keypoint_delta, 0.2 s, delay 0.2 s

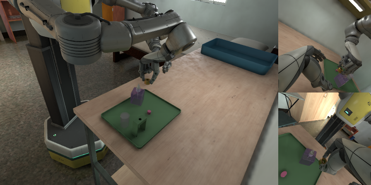R 67 373 605, 0 100 0, -85 0 53, 10, tips 15 32 134, 17 68 135, 7 48 73, -11 45 64. L 110 361 730, -42 37 -83, -89 0 45, 84, tips 10 -1 134, 25 -100 135, 6 -101 135, -11 -102 131. Camera 478, 5 59 80, 100 -8 0

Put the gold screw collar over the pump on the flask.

R465469464489499508505499495t501518495i503482494m500501495r500501497 L499500500505500497497500502t500499500i500500500m500500500
